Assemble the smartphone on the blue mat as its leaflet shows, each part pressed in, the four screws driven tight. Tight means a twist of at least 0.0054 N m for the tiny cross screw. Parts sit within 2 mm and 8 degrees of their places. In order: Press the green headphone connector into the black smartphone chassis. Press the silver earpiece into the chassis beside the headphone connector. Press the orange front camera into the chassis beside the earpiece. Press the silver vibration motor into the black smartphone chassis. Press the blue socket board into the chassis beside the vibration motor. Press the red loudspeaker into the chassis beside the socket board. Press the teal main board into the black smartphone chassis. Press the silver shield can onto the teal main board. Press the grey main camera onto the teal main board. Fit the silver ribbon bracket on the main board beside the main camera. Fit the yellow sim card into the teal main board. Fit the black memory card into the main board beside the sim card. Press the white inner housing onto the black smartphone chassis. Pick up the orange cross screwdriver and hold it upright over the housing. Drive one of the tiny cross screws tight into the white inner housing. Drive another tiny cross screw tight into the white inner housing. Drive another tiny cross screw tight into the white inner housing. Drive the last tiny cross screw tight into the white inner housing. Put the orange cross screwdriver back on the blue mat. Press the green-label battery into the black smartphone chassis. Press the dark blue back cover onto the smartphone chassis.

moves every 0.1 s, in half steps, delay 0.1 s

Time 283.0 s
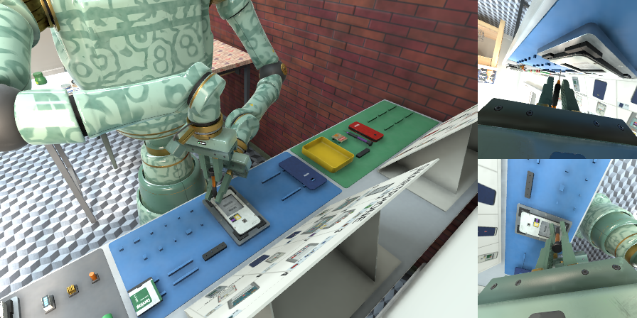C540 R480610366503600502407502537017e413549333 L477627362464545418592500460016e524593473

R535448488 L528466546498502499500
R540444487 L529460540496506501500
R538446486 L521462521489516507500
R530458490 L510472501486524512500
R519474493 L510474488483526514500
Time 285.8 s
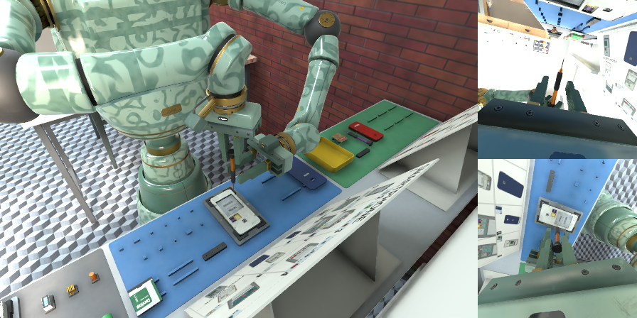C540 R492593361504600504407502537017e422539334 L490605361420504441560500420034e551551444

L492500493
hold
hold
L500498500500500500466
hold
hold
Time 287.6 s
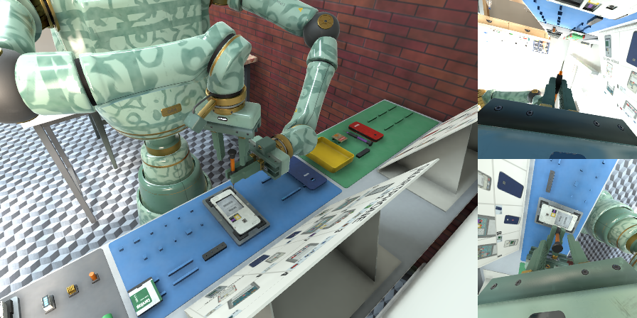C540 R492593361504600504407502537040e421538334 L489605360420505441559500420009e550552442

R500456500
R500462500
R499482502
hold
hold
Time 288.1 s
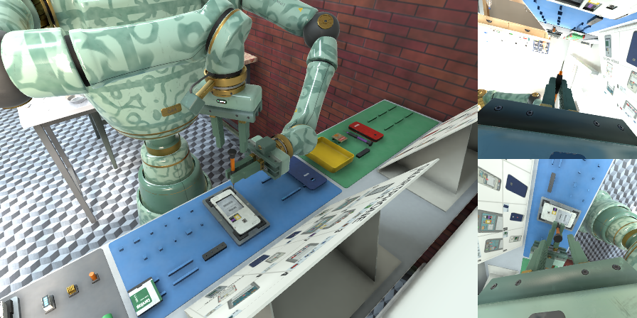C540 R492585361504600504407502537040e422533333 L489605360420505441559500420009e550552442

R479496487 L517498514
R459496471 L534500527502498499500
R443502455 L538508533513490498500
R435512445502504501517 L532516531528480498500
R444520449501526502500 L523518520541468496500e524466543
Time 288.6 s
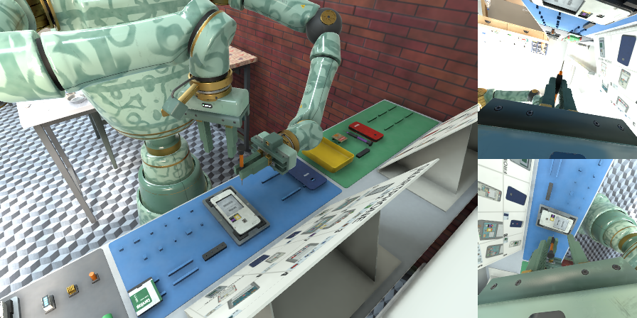C540 R484585356504600504407503537040e413533329 L494606364422508438562503422009e553550447

R458528458499550502500 L514518509550462494500
R469532463499562502500e464514493 L508518507552462493500
R473534465501564502500 L506516508550462492500
R474536463501562502500 L503516511548466494500
R472538462499558502500 L508516515545468495500e480578559
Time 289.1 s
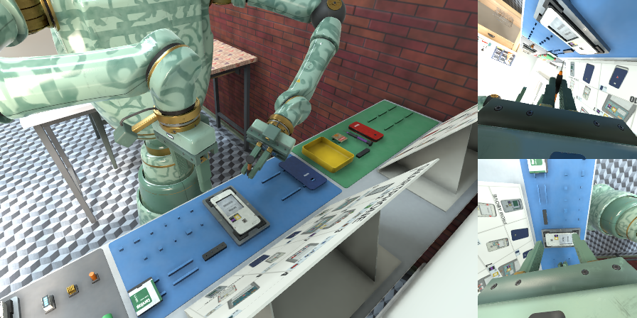C540 R473593344504600503431501573057e400536326 L498611367447541426584527454009e557547460

R470542462499558502500 L513518512544466493500
R467546457499564502500 L512518510549462492500
R465550452501570502500 L509520511553458491500
R463550449502572501500 L506520514555458492500
R463550451499572502500 L504520516555458492500
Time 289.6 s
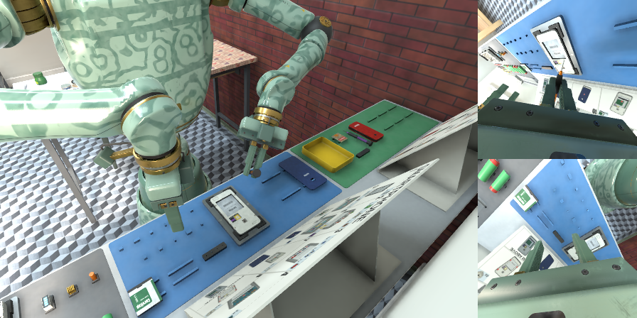C540 R465605332503600501484499599057e392540325 L500616371472575440594533498009e553560464

R463550451499572502500 L503520518557458492500
R463552451499572502500 L501518517557458490500
R463550451499570502500 L501516517557458490500
R465546456499566502500 L501520517553462491500
R472538462500556500500 L500536515541472496500
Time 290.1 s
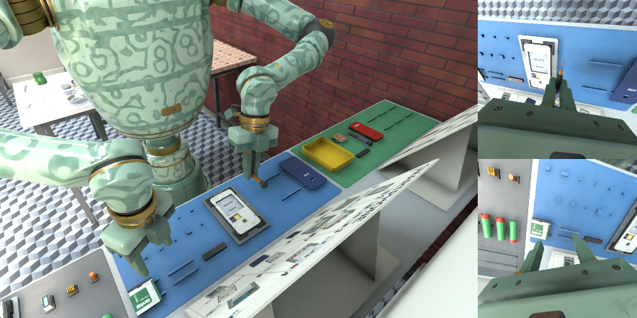C540 R455619319501600500550499587057e385544326 L501621375495598479587514548009e548556443

R480530471500544500500 L499550510526482497500
R487518481500528500500 L500556506511492497500
R490510491498516499500 L499552504
R494504494498510499500 L499538502
R497504497500506500500 L500524500
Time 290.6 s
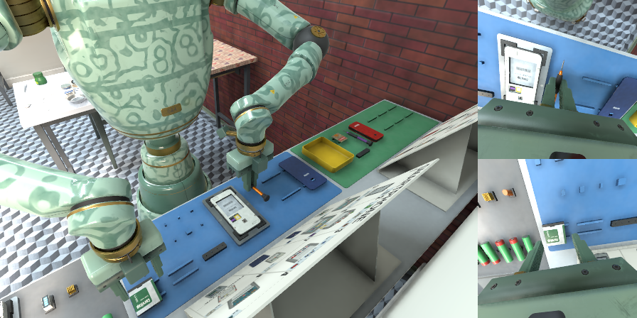C540 R450626312500600500578499563057e383547327 L501633378500600501579500562009e542559434

R499504498500506500500
R499502498500506500500 L500502500
R498500499
hold
hold
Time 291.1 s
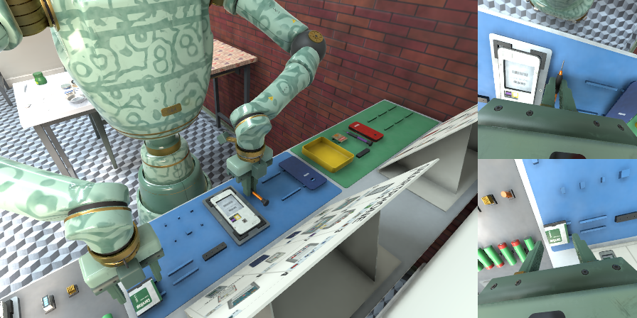C540 R449627311500600500581499559057e383547327 L501637378500600500579500561009e541561435

hold
L499500502
L499504502
L500506500
L500504500
L500504500
L499504502
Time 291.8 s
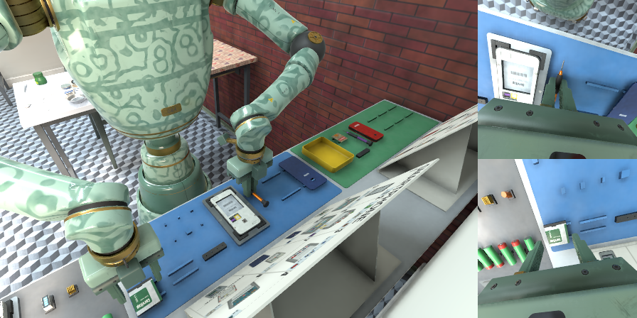C540 R449627311500600500581500559057e383547327 L501638378500600500579500561009e541561435

L499506502
L499506502
L500504500
L500504500
L499500502
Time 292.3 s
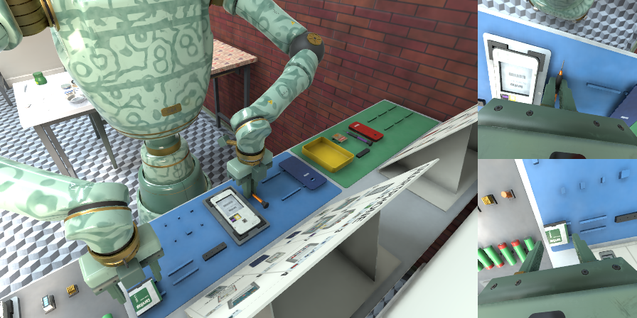C540 R449627311500600500581500559057e383547327 L501639378500600500579500561009e540562435

hold
L500500500
hold
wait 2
L500500500500500500510
L500498500500498500508
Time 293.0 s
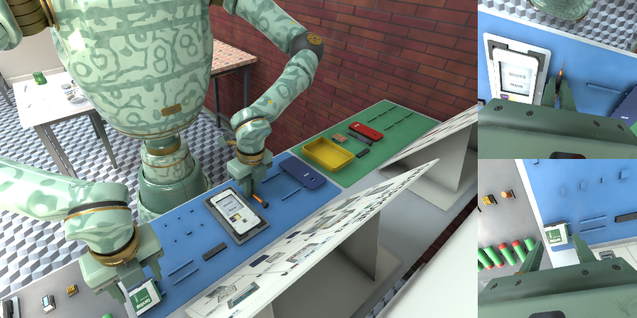C540 R449627311500600500581500559057e383547327 L501639378500600500579500561009e540562435

hold
L498498499500500500500
hold
L499500502
hold
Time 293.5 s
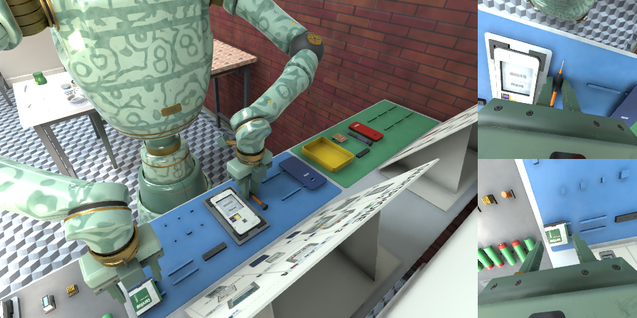C540 R449627311500600500581500559057e383547327 L501639377500600500579500562019e540562435

hold
L500498500
L500494500
L500490500
L499490502
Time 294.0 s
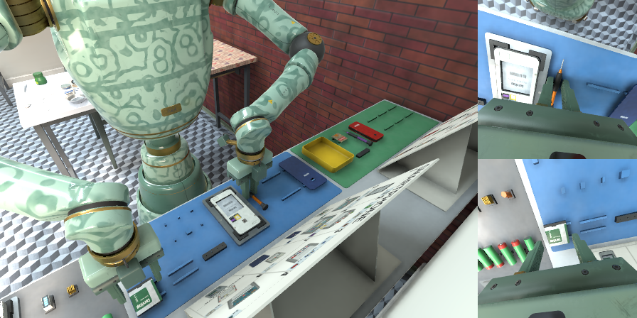C540 R449627311500600500581500559057e383547327 L501638378500600500579500562017e540562435

hold
L500498500
hold
R500500500 L500498500
R500512500 L501478502
R499526502 L505458504500500500540
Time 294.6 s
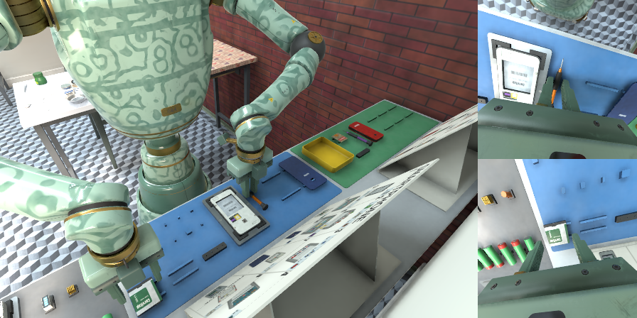C540 R449628311500600500581499559057e383547327 L501637378500600500579500562017e541561435

R499528502 L531458516500500500540
R500520500 L561468533500502500540
R500510500 L582478546500502500526
R499504502 L592484549
L592486549502502501500
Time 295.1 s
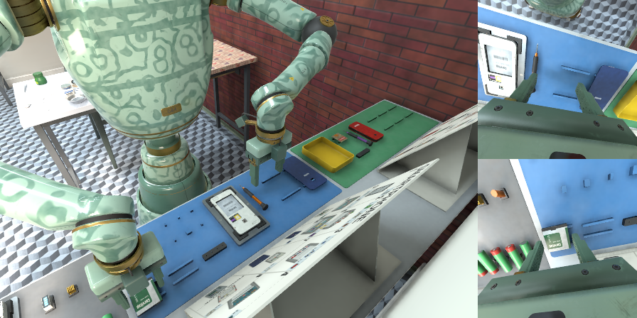C540 R449633311500600500581500559057e384550328 L515628385500600499579500561076e549555444

L588486548
L578488541
L563490534
L547492525501500498500
L531494516
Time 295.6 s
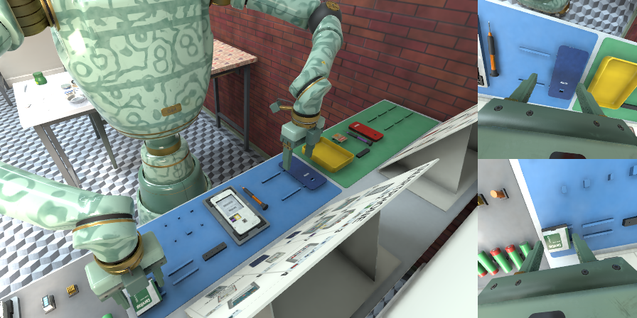C540 R449633311500600500581499559057e384551328 L536625396500600500580500560076e556550461

L516496509
L508498507500502500500
hold
L501500502
hold
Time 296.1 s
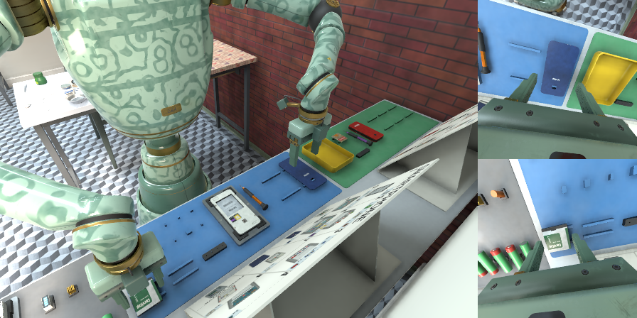C540 R449633311500600500581500559057e384551328 L540625398500600500580500560076e557549465

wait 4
R500504500
R500508500
R500510500
R500508500
R499506502
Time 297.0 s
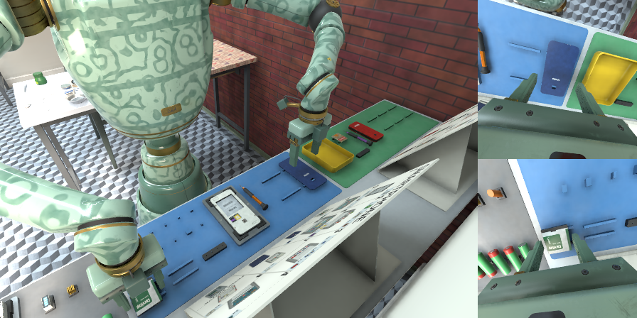C540 R449635311500600500581499559057e385551328 L540625398500600500580500560076e557549465

R499504502
hold
hold
R500500500500500500490
hold
